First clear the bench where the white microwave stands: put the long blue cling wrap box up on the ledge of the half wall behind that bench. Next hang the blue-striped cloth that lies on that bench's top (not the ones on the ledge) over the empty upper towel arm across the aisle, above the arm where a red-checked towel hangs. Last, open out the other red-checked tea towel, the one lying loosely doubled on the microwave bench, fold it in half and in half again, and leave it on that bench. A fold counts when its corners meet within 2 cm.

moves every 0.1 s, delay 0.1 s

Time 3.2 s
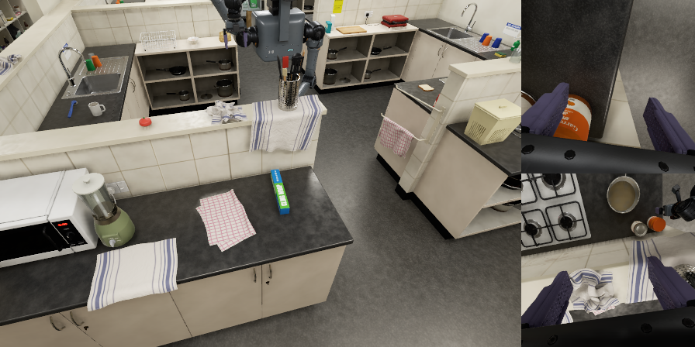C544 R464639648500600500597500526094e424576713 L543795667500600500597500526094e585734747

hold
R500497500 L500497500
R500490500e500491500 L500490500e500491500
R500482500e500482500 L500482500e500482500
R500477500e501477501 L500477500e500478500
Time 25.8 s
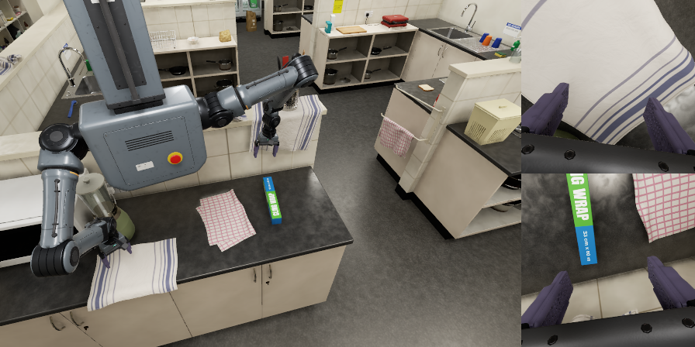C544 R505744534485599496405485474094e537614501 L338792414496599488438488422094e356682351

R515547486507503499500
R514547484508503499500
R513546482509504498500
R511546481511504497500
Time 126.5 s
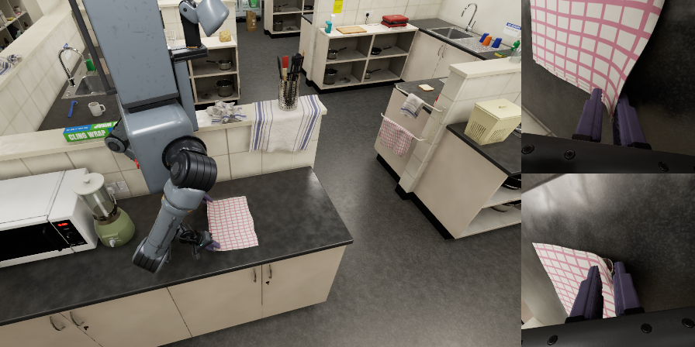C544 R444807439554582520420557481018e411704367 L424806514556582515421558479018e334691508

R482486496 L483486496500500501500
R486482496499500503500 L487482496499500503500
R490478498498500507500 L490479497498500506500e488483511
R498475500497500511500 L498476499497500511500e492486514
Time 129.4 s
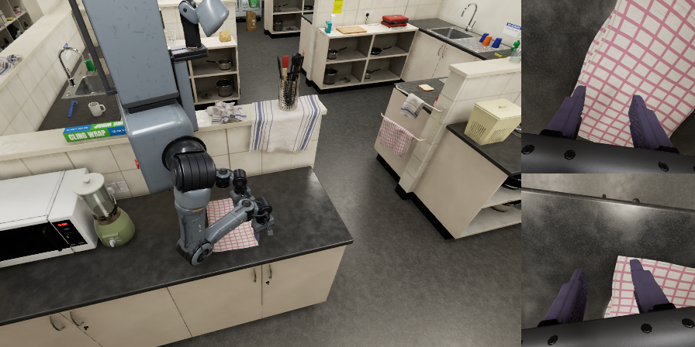C544 R501791446500600500415500447054e442718383 L473791490500600500415500447055e385718497

B503496515
B504494523
B506492531
R500500500 B507491538
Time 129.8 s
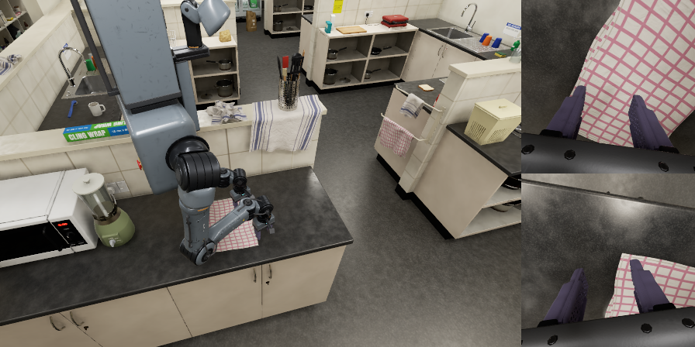C544 R503791449500600500418500442054e448718384 L473791492500600500418500442055e384718494

B509489545
B510488552
B511486558
B513485563
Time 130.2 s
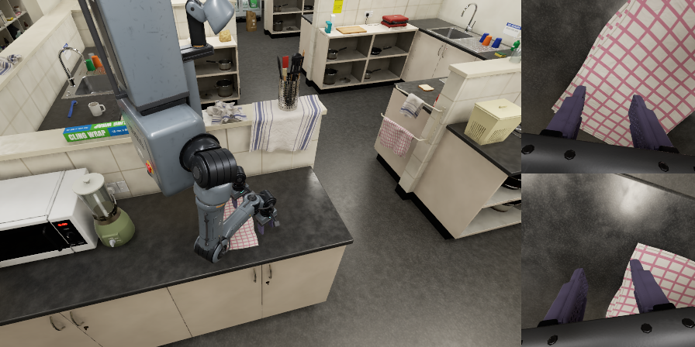C544 R506791458500600500426500433054e459718386 L471791497500600500426500433055e383718488

B514484568
L501500501 B514483572
B515482575
B516482578
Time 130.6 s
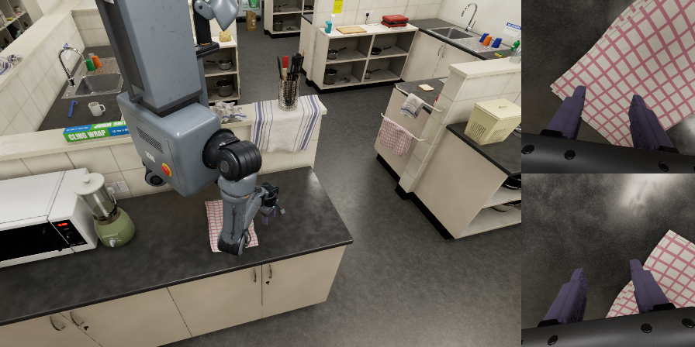C544 R509791475500600500444500417054e483718395 L466791504500600500444500417055e382718474

B517481580
B517481581
B516481581
B516481581
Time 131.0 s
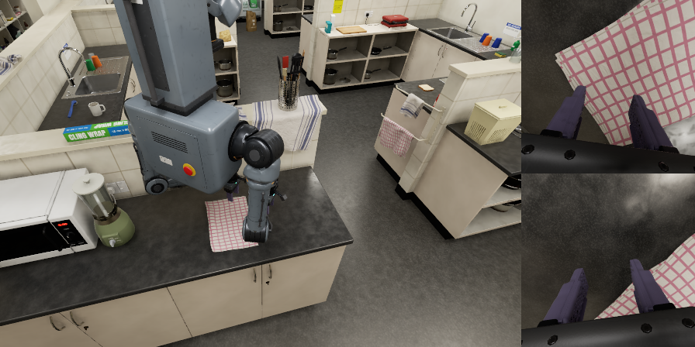C544 R509791493500600500466500406054e502718409 L459791511500600500466500406055e386718461

B516481580
B516482578
B516482576
B515483572
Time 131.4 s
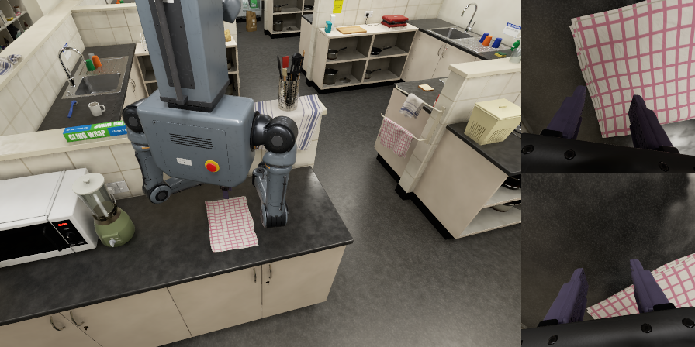C544 R503791510500600500490500401054e517718427 L450791516500600500490500401055e392718449

B513484568
B512485563
B511486558
B510488552
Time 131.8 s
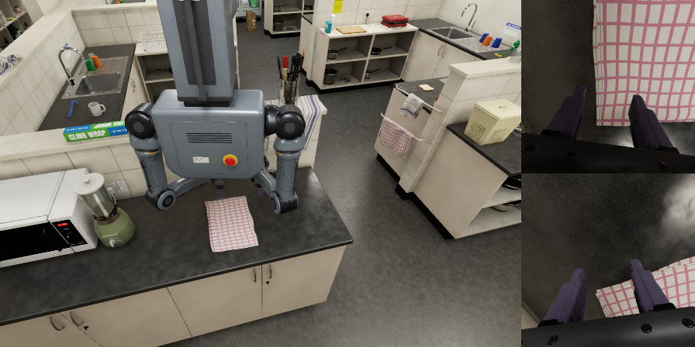C544 R496791522500600500508500400054e524718440 L443791518500600500508500400055e397718443

B509489545
B508491538
B506493531
B505494523
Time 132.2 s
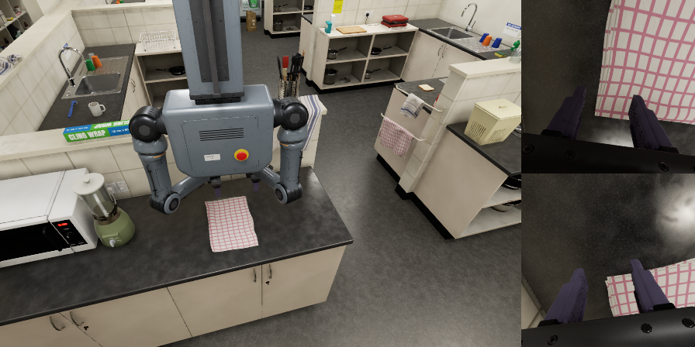C544 R489791531500600500524500403054e529718455 L437791519500600500524500403055e403718437

B503496516
B501498508
hold
hold
